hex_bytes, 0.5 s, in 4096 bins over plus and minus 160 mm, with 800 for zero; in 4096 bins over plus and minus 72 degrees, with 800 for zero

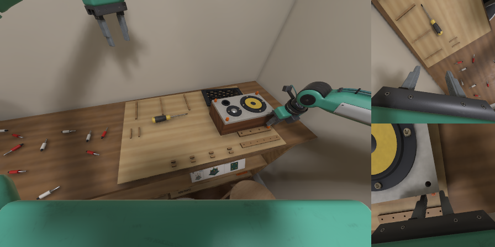R 428 471 390, -5 98 21, 97 0 24, 28. L -240 152 516, 0 100 0, -50 0 -87, 58. Base. Head 0 50. Camera 538, 0 77 63, 100 0 0

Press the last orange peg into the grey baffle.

7DC7FC8A6800800800BE0800800800800800800782800800800800800
